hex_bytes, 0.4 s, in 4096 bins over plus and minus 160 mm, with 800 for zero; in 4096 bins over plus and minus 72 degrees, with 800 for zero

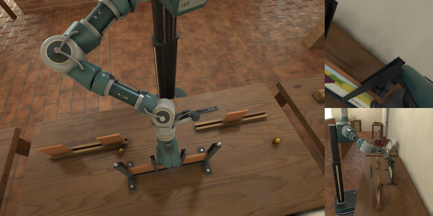R 13 637 134, -5 100 -2, 18 -1 -98, 9, tips 15 34 124, 24 58 126, 6 59 125, -10 43 56, -22 42 51. Base. Camera 775, -3 87 50, 100 3 0

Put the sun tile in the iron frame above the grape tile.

7BE811387800800800AD57FF78D7FF80189C8008008837FF8047E08618047E5854800800800
